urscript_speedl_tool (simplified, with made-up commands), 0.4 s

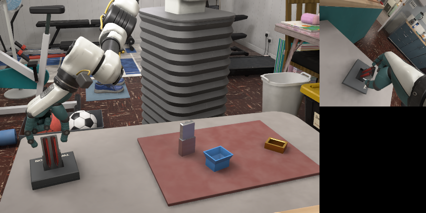R -270 392 676, -1 100 0, -93 -1 -38, 34, tips 15 13 124, 15 81 125, 6 42 70, -10 40 62, -22 40 55. Base. Camera 487, 0 41 91, 100 0 0

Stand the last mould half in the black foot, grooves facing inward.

speedl(in_tool([0.001, -0.008, -0.052, 0.00, 0.00, -0.01]), a=5)
rq_move(154)
set_thumb([0.000, -0.007, 0.000])
set_index([0.000, 0.008, 0.000])
set_middle([0.000, 0.002, 0.003])
set_ring([0.000, 0.000, 0.003])
set_little([-0.001, 0.000, 0.003])
set_base([0.000, 0.000, 0.000])
